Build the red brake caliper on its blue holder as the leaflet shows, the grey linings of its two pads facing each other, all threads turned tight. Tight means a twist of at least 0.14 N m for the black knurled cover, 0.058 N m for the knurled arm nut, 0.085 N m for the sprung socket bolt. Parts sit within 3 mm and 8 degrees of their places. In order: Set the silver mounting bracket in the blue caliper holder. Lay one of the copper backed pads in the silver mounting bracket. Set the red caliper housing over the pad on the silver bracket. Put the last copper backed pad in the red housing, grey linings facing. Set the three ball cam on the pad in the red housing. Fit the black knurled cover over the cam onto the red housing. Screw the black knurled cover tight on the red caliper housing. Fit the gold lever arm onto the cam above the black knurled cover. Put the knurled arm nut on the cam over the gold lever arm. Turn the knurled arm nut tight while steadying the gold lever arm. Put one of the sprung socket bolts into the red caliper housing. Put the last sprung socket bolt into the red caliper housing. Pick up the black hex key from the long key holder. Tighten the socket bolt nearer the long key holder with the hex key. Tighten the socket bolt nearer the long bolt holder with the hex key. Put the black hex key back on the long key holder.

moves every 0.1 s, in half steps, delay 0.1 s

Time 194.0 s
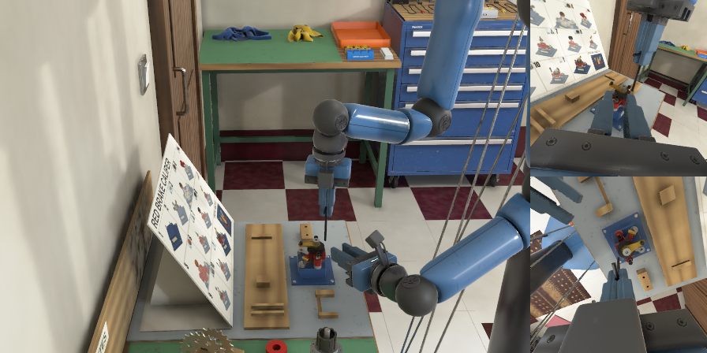C528 R535685551500600500401500513004e599644595 L539692525450517585586500551020e633643503

R490500510500394502500
R490500512500394500500
R490500512502394500500
R490498512502396500500
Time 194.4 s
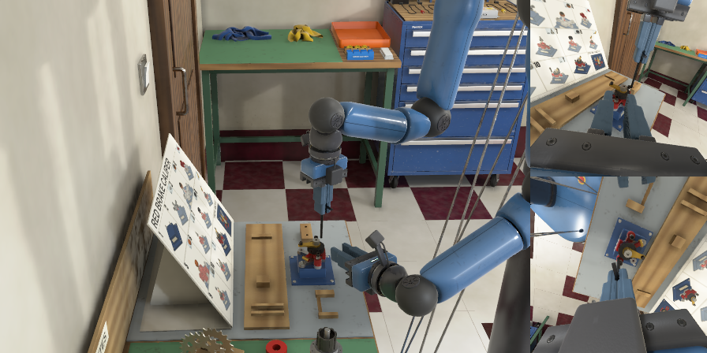C528 R533685554500600500422500437004e599644595 L539692525450517585586500551020e633643503

R492498513500400500500
R492500509500416500500
R495500507500434500500
R497500504500462500500
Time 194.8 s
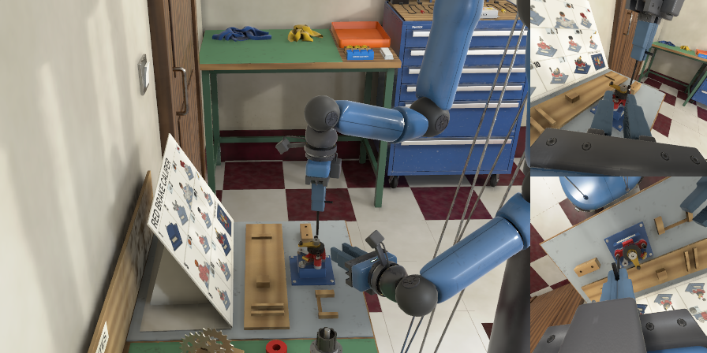C528 R531685556500600500485500401004e598644595 L539692525450517585586500551020e633643503

hold
hold
R500498500
R500500500
R500504500
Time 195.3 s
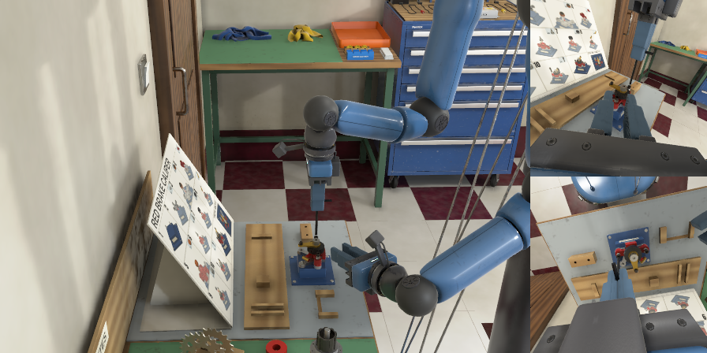C528 R530685557500600500501500400004e598644595 L539692525450517585586500551020e633643503

R500510502
R500510502
R502508500500506500500
R502506500500544500500
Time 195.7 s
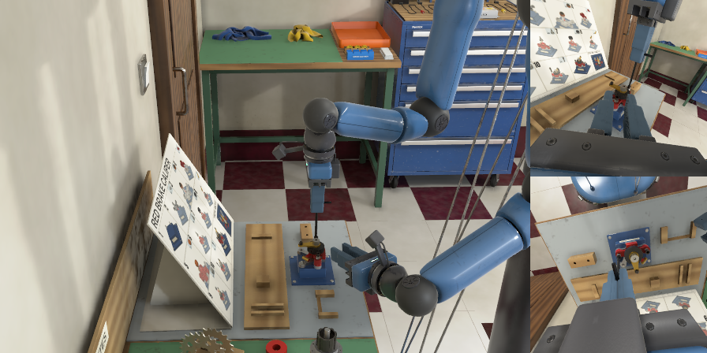C528 R530686557500600500501500400004e598644595 L539692525450517585586500551020e633643503

R502506500498582500500
R502506500498600500500
R500506500500604498500
R500506500500604498500
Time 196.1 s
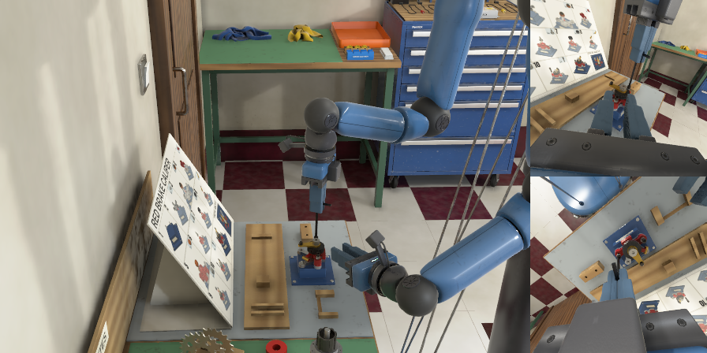C528 R530686557499600500451500413004e599644595 L539692525450517585586500551020e633643503

R502506500500604500500
R502506500500604500500
R502506500498604500500
R500506500498604500500
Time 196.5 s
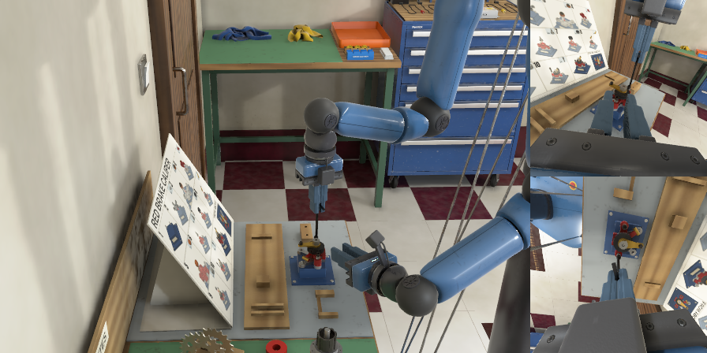C528 R530686557500600500404500473004e599644595 L539692525450517585586500551020e633643503

R500506498500604500500
R500506498500604500500
R500506498500604500500
R500506500498604500500
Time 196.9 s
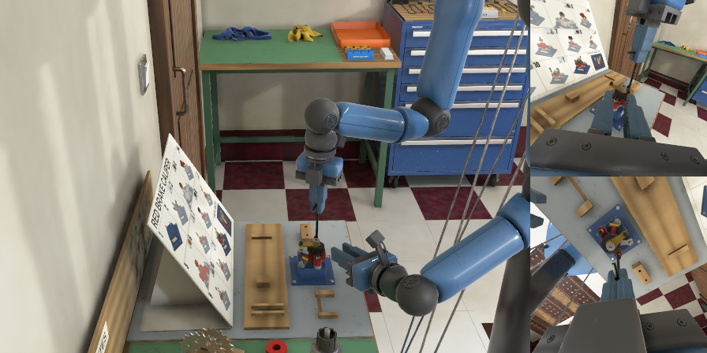C528 R531686557500600500413500549004e599644595 L540692525450517585586500551020e633643503

R500506500498604500500
R500506500500604500500
R500506500500604500500
R500506500500606500500
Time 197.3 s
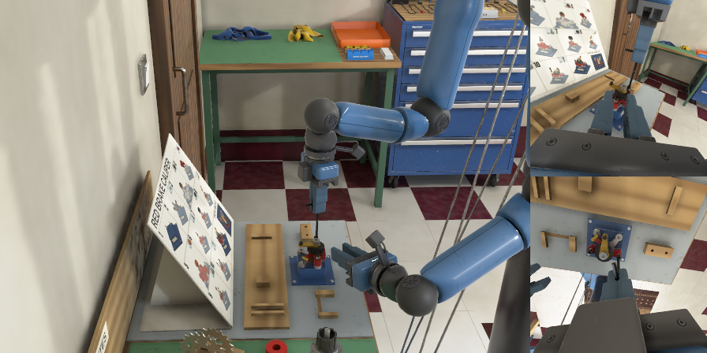C528 R531686557500600500473500596004e599644595 L539692525450517585586500551020e633643503

R500506500500606500500
R500506500500604500500
R500506500500604500500
R500506500500604500500
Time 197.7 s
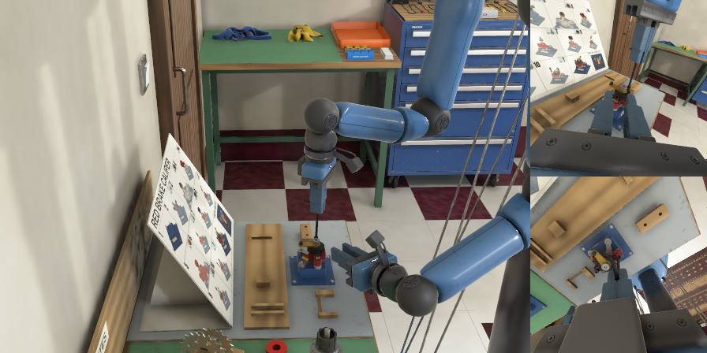C528 R531686557500600500550500587004e599644595 L539692525450517585586500551020e633643503

R500506500500604500500
R500506502500604498500
R500506502500604498500
R500506502500604500500
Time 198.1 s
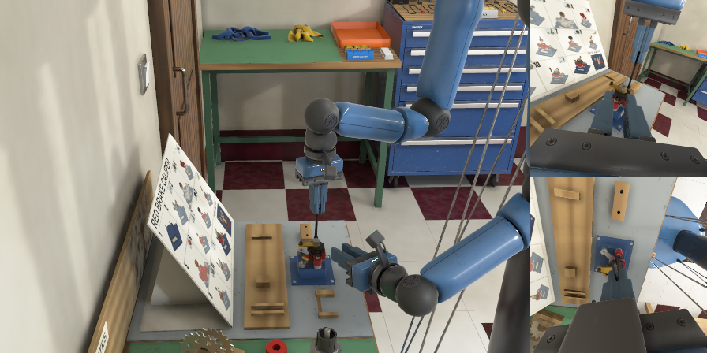C528 R530686557500600500597500526004e598644595 L539692525450517585586500551020e633643503

R500506502500604500500
R500506502500604500500
R500506500500598498500
R500506500500560498500
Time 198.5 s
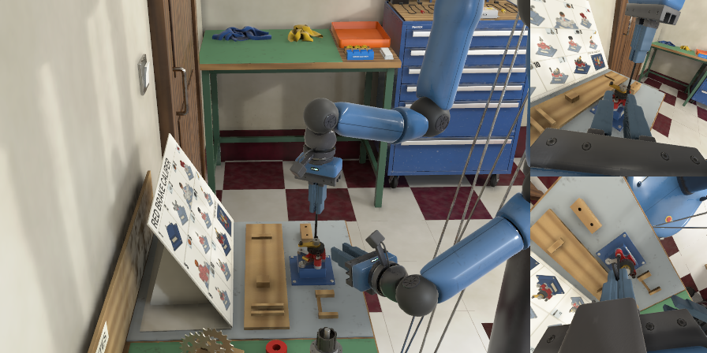C528 R530686557499600500586500450004e598644595 L539692525450517585586500551020e633643503

R502506500500522500500
hold
hold
R500500500500490500500
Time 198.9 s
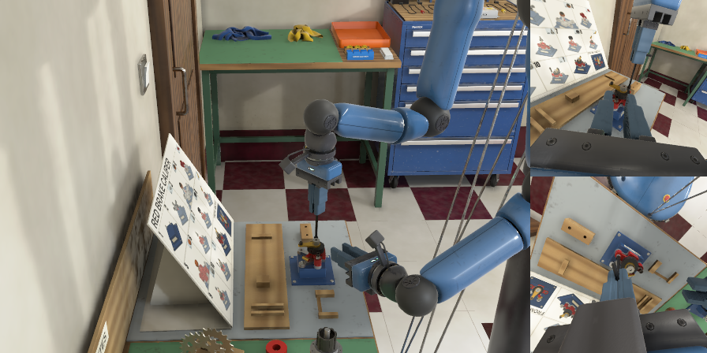C528 R530687557500600500570500428004e599644595 L539692525450517585586500551020e633643503

R500498500500480500500
R500492500500486500500
R500488500500488500500
R500490500500454500500
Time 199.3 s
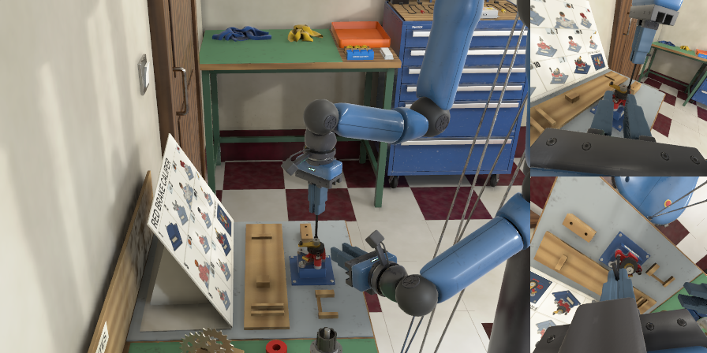C528 R530686557500600500576500435004e599644595 L539692525450517585586500551020e633643503

R500496500500416500500
R500500500500400500500
R500500498500396500500
R500500498500396500500
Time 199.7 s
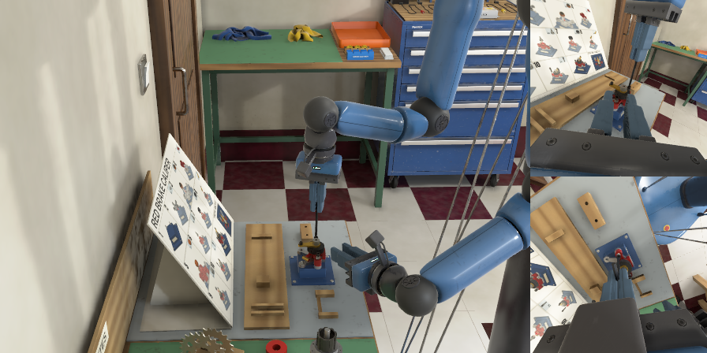C528 R530685557500600500599500483004e598644595 L539692525450517585586500551020e633643503

R502500500500396500500
R502498500500396500500
R502498500500396500500
R500500500500396500500
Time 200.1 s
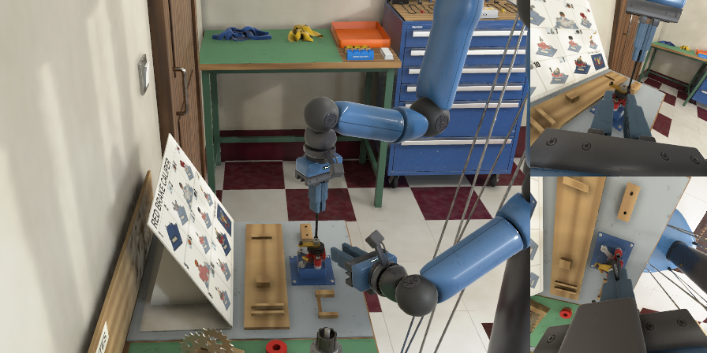C528 R530685557500600500581500559004e598644595 L539692525450517585586500551020e633643503

R500500500500396500500
R500500500500394500500
R500500502500394500500
R500500502500396500500
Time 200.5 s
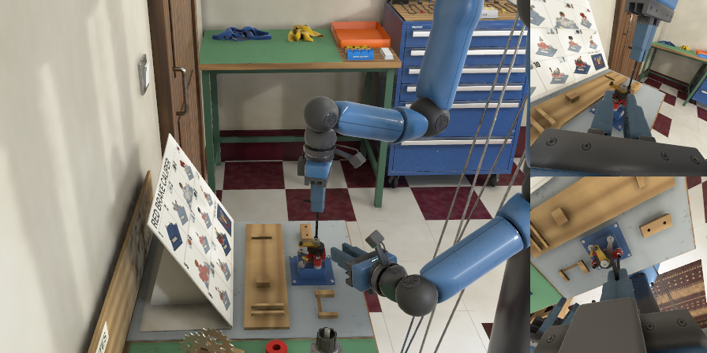C528 R530685557500600500513500599004e598644595 L539692525450517585586500551020e633643503

R502498500500396500500
R502498500500396500500
R500500500500396502500
R500500502500396502500
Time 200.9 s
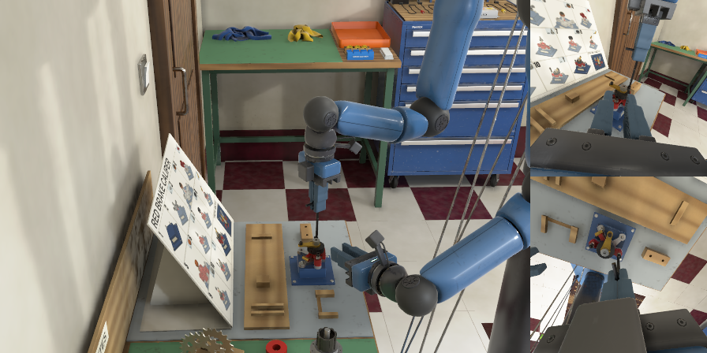C528 R531685557501600500438501579004e598644595 L539692525450517585586500551020e633643503

R500500502502394500500
R500500500502396500500
R500500500500396500500
R500500500500396500500
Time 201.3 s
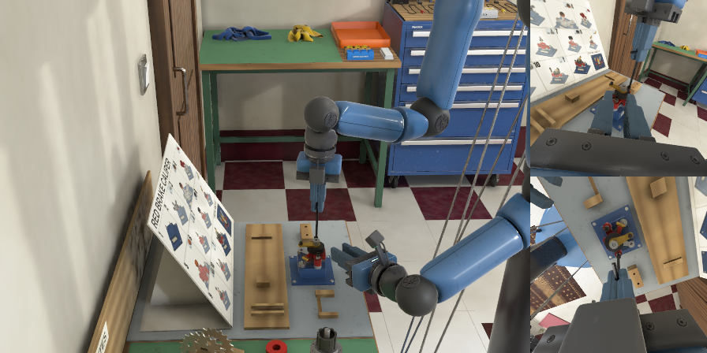C528 R531685557500600500401500510004e598644595 L539692525450517585586500551020e633643503

R500498500500396500500
R500498500500394500500
R498500500500394500500
R498500500500396500500
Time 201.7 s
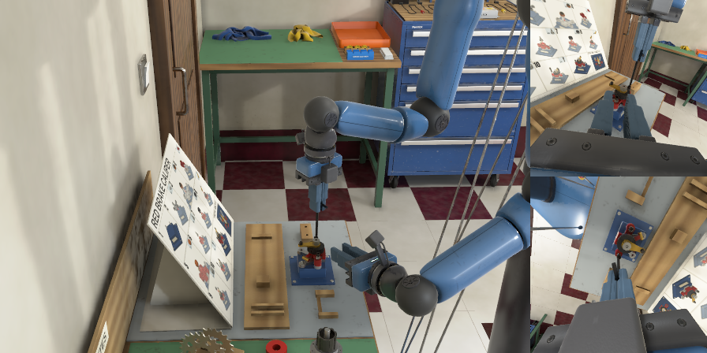C528 R530685557500600500424500436004e598644595 L539692525450517585586500551020e633643503

R500500500500404500500
R500502500500440500500
R500506500
R500508500
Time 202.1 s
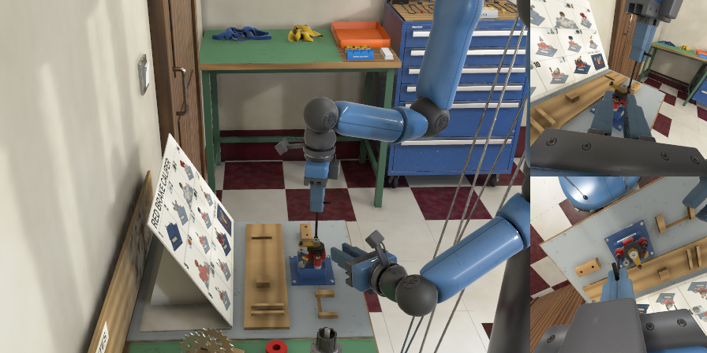C528 R530686557500600500479500402004e598644595 L539692525450517585586500551020e633643503

R502506500500508500500
R502504500500544500500
R500502500500584500500
R502502500500602500500
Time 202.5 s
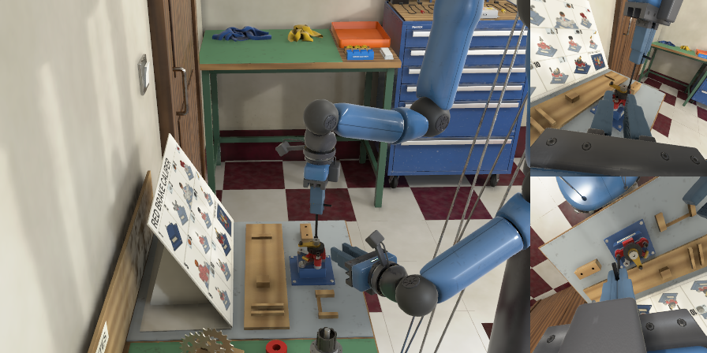C528 R530687557500600500466500406004e599644595 L539692525450517585586500551020e633643503

R502500500500606500500
R502500500500606500500
R500500500500608498500
R500500500498608498500
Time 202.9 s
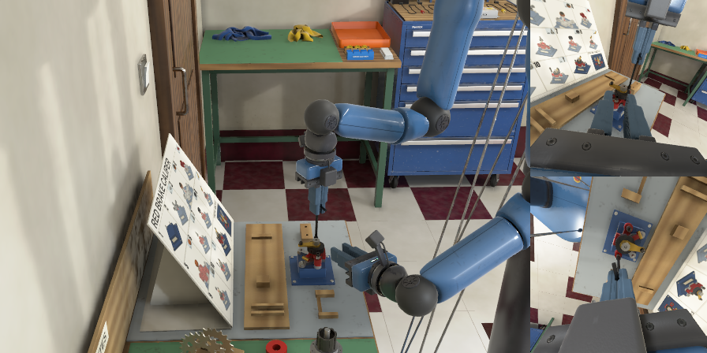C528 R530687557499600500409499459004e599644595 L539692525450517585586500551020e633643503

R502500500500606500500
R502500500500606500500
R502500500500606500500
R502500498500606500500
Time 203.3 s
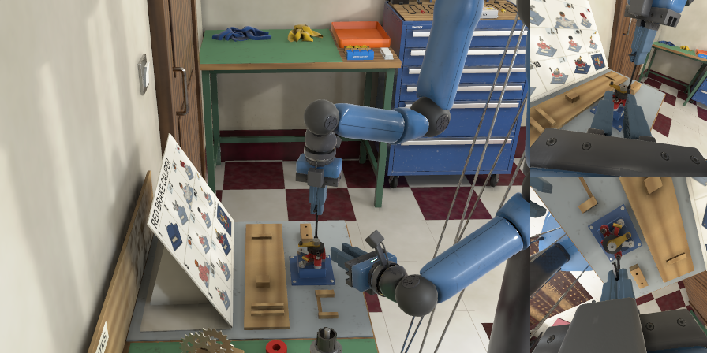C528 R530687557500600500408500539004e599644595 L539692525450517585586500551020e633643503

R500500498500606500500
R500500500498606498500
R500500500498606500500
R500500498500606500500
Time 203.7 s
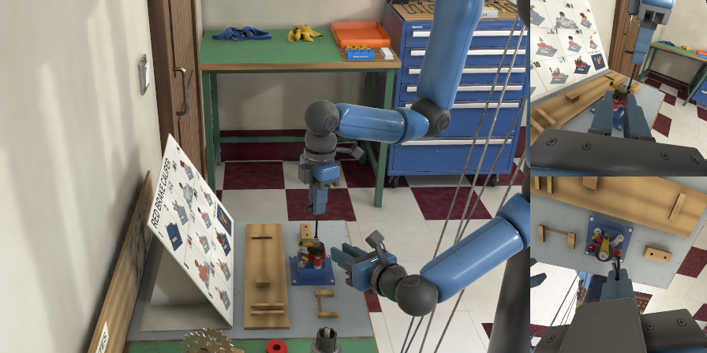C528 R530687557500600500465500594004e599644595 L539692525450517585586500551020e633643503

R500500498500606500500
R500500500500608500500
R500500500498608500500
R500500500498606500500
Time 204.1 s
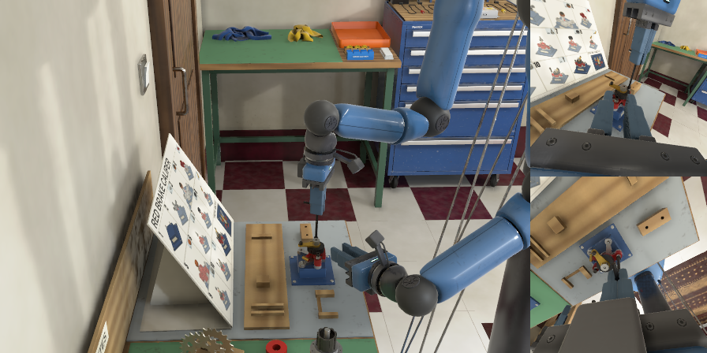C528 R530687557500600500545500590004e599644595 L539692525450517585586500551020e633643503

R500500500500606500500
R500500500500606500500
R500500500500606500500
R500500500500606500500
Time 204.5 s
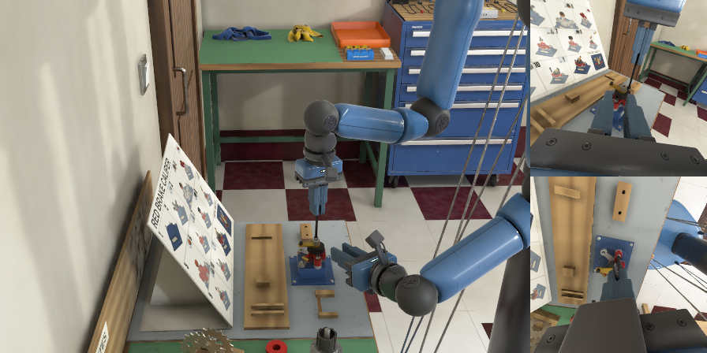C528 R530687557500600500596500529004e599644595 L539692525450517585586500551020e633643503

R500500500500606500500
R500500500500606500500
R500500500500600500500
R500500500500562500500
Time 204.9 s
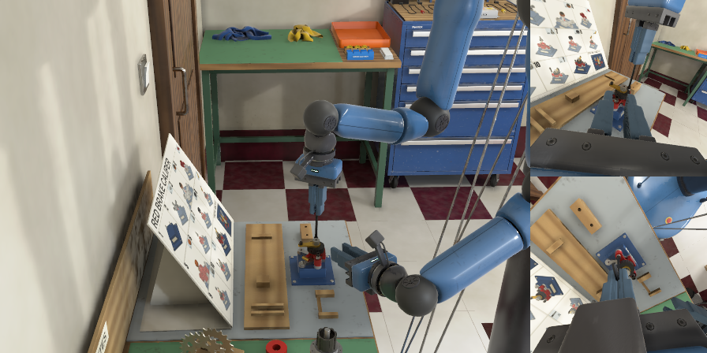C528 R530687557500600500587500450004e599644595 L539692525450517585586500551020e633643503

hold
hold
hold
R500500500500490500500
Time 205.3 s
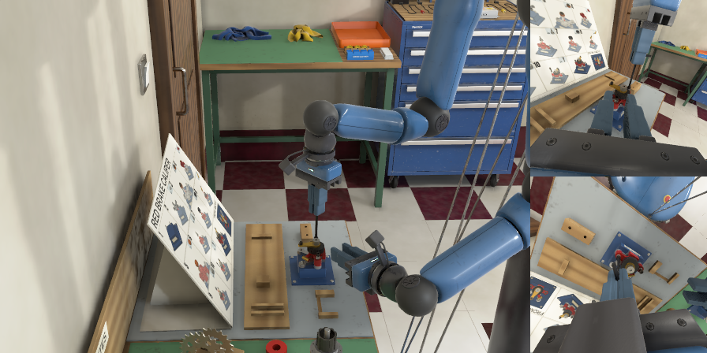C528 R530687557500600500570500429004e598644595 L539692525450517585586500551020e633643503

R500498500500482500500
R500492500500486500500
R500488500500488500500
R500492500500454500500
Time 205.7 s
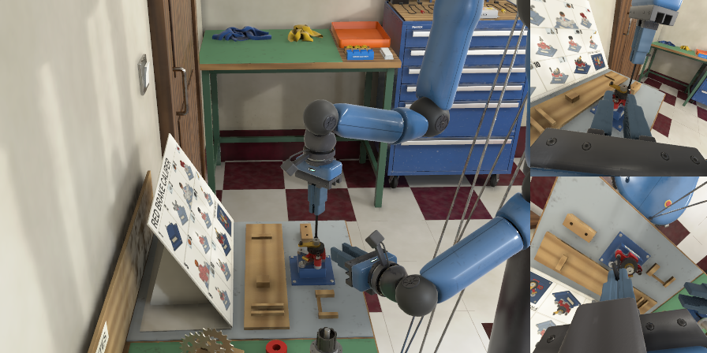C528 R530687557500600500576500435004e598644595 L539692525450517585586500551020e633643503

R500496500500416500500
R502498500500400500500
R502500500500396500500
R500500500500396500500
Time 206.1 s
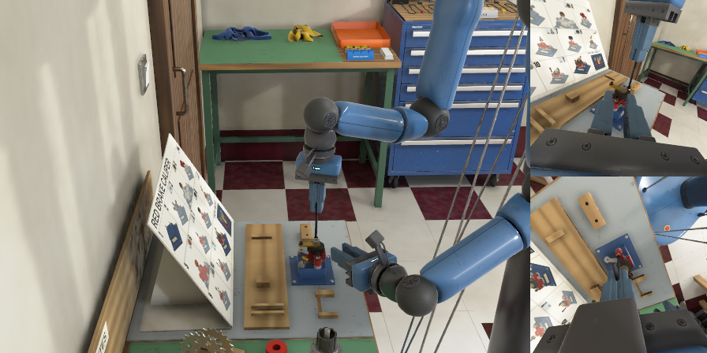C528 R530685557500600500599500483004e598644595 L539692525450517585586500551020e633643503

R500500498500396500500
R500498498500396500500
R502498500500394498500
R502500500500396498500
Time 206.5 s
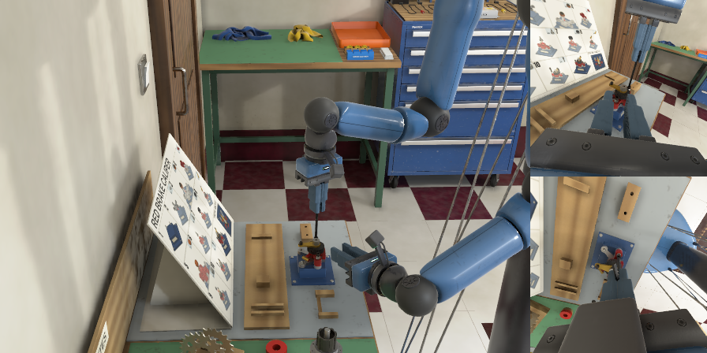C528 R530685557499600500581500559004e598644595 L539692525450517585586500551020e633643503

R500500500500396500500
R500500500500396500500
R502500502500396500500
R502498502500394500500
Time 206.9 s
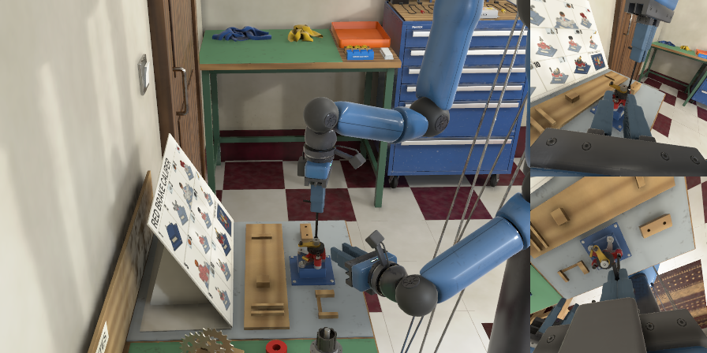C528 R530686557500600500514500599004e598644595 L539692525450517585586500551020e633643503

R500498500500396500500
R500500500500396500500
R500500500500396500500
R500500502500396500500
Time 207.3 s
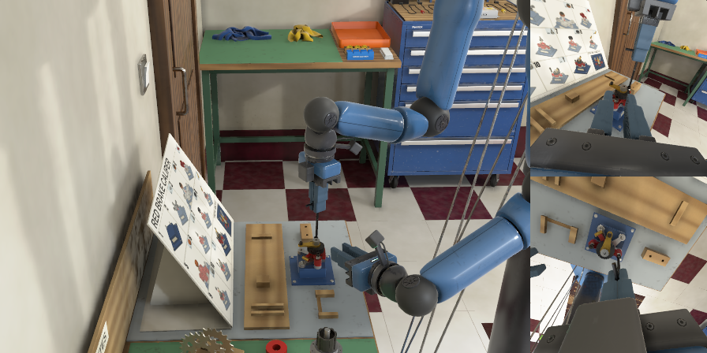C528 R531685557500600500438500579004e598644595 L539692525450517585586500551020e633643503

R500500502500394500500
R500500500500396500500
R500498500500396500500
R500498500500396500500
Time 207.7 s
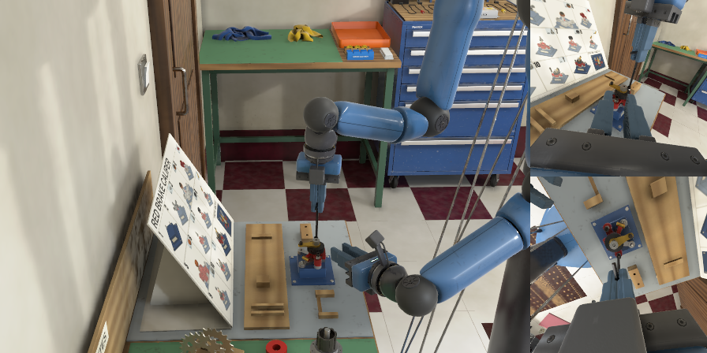C528 R531686557500600500401500510004e598644595 L539692525450517585586500551020e633643503

R500500500500396500500
R498500500500396500500
R498498500500394502500
R500498500500396502500
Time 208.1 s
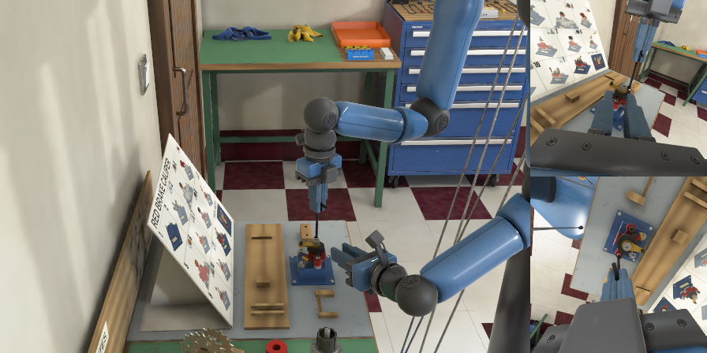C528 R530686557500600500423500436004e598644595 L539692525450517585586500551020e633643503

R500500500500402500500
R500504500500440500500
R500506500500480500500
R500508500
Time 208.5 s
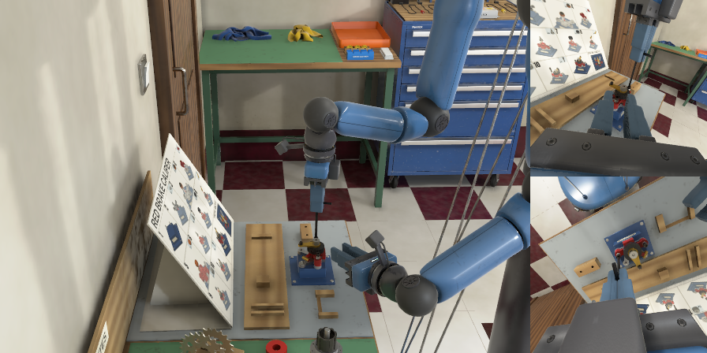C528 R530686557500600500479500402004e598644595 L539692525450517585586500551020e633643503

R500506500500508500500
R502504500500546500500
R502502500500586500500
R502500500500602500500
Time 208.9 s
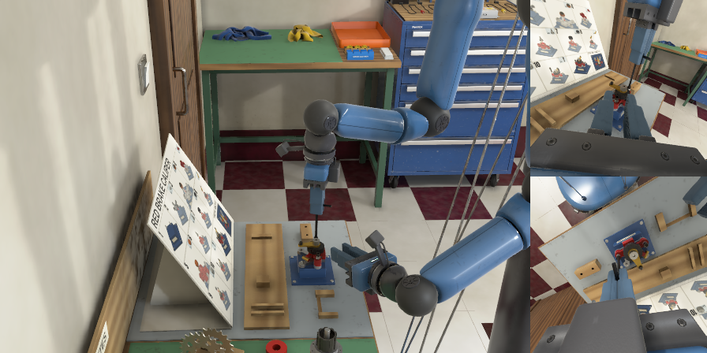C528 R530687557500600500465500406004e599644595 L539692525450517585586500551020e633643503

R502500500500604500500
R502500500498606498500
R500500500498608498500
R502500500500606500500
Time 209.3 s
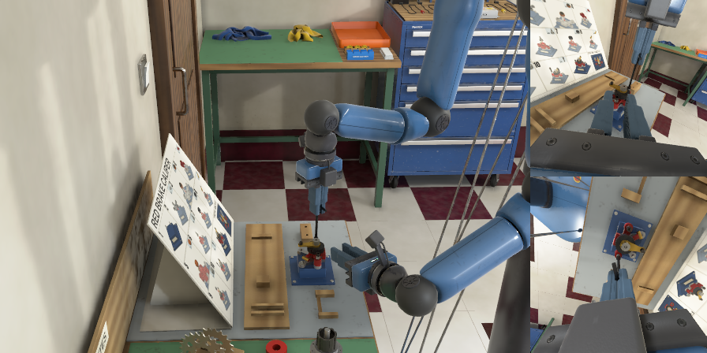C528 R530687557500600500409500459004e599644595 L539692525450517585586500551020e633643503

R502500500500606500500
R502500500500608500500
R500500500500606498500
R500500498500606498500
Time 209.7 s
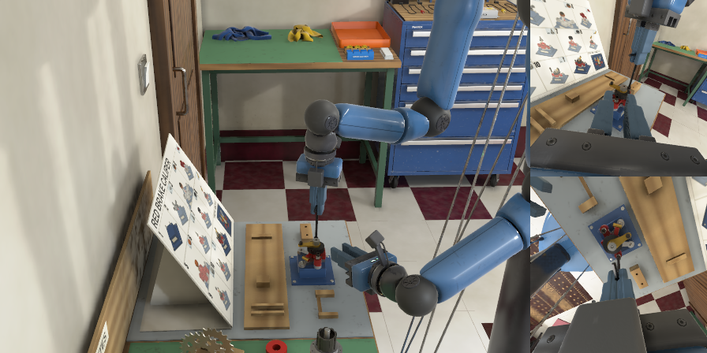C528 R531687557499600500408499539004e599644596 L539692525450517585586500551020e633643503

R500500498500606498500
R502500500500606500500
R502500500500606500500
R500500500500606500500
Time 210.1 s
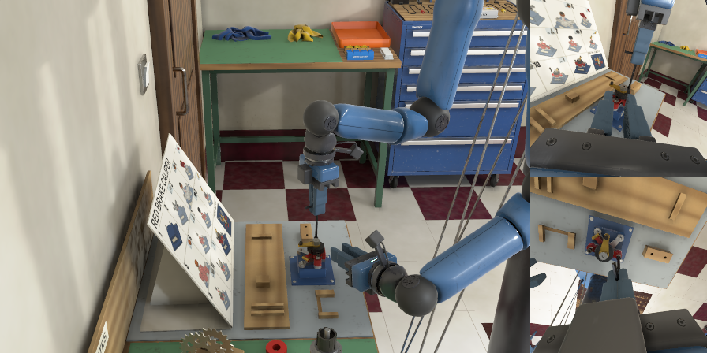C528 R530687557500600500465500594004e599644595 L539692525450517585586500551020e633643503

R500500500500606500500
R500500500500608500500
R500500500500608500500
R500500500500606500500
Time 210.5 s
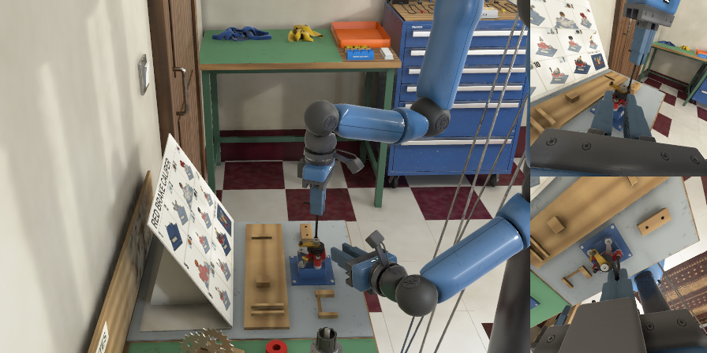C528 R530687557500600500544500590004e599644595 L539692525450517585586500551020e633643503

R500500500500606500500
R500500500500606500500
R500500500500606500500
R500500500500608500500
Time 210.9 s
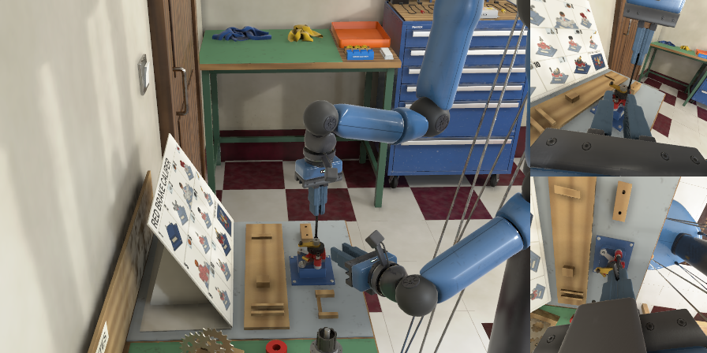C528 R530687557500600500596500529004e599644595 L539692525450517585586500551020e633643503

R500500500500606500500
R500500500500606500500
R500500500500600500500
R500500500500562500500
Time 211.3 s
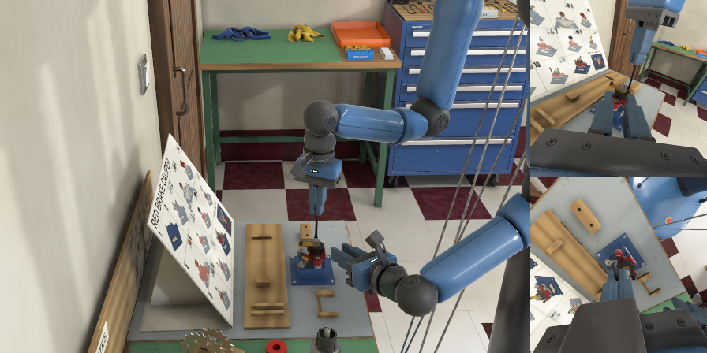C528 R530687557500600500587500450004e598644595 L539692525450517585586500551020e633643503

hold
hold
hold
R500500500500490500500
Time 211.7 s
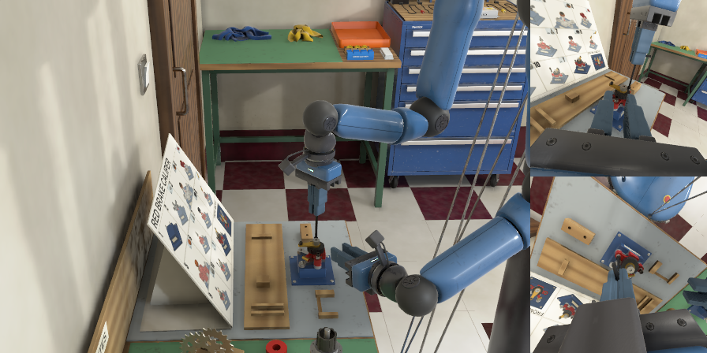C528 R530687557500600500570500429004e598644595 L539692525450517585586500551020e633643503

R500500500500480500500
R500492500
R500486500500488500500
R500490500500454500500
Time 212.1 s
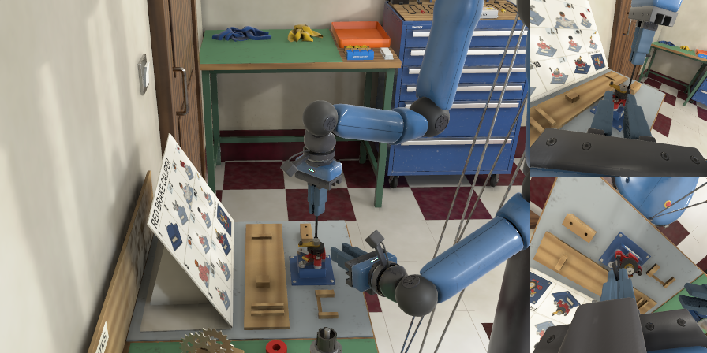C528 R530687557500600500576500435004e598644595 L539692525450517585586500551020e633643503

R502498500500416500500
R502500500500400500500
R500500500500396500500
R500498500500396500500
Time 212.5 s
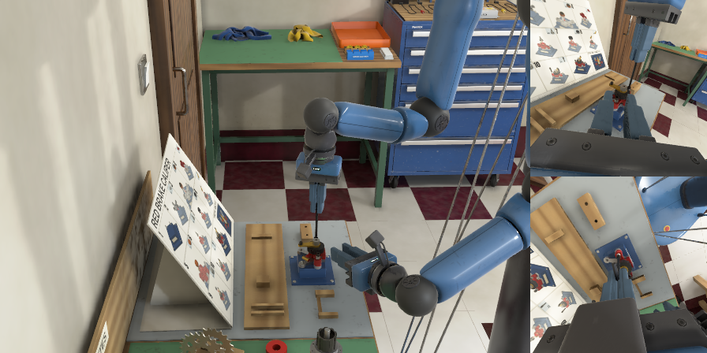C528 R530686557500600500599500483004e598644595 L539692525450517585586500551020e633643503

R500498500500396500500
R502500500500396500500
R502500500500396500500
R502500500500396500500
